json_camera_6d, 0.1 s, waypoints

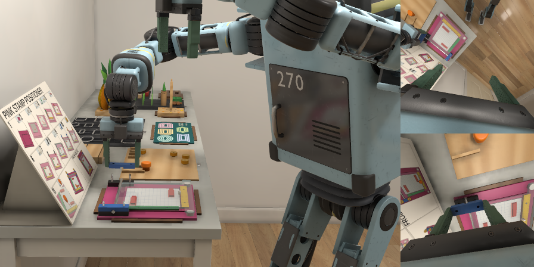R -213 79 1393, -4 97 25, 100 2 6, 69. L -48 -175 1061, -4 97 25, 54 23 -81, 110. Base. Camera 1325, 4 -97 -25
{"right": {"position": [-0.213, 0.079, 1.393], "rotation": [-0.051, -0.254, 0.966, 0.998, 0.021, 0.058], "gripper": 0.069}, "left": {"position": [-0.048, -0.175, 1.061], "rotation": [0.838, -0.107, 0.535, 0.545, 0.229, -0.807], "gripper": 0.110}, "base": [0.000, 0.000, 0.000]}

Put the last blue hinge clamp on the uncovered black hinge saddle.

{"right": {"position": [-0.215, 0.086, 1.389], "rotation": [-0.051, -0.253, 0.966, 0.998, 0.017, 0.057], "gripper": 0.065}, "left": {"position": [-0.048, -0.175, 1.061], "rotation": [0.837, -0.108, 0.537, 0.546, 0.229, -0.806], "gripper": 0.110}, "base": [0.000, 0.000, 0.000]}
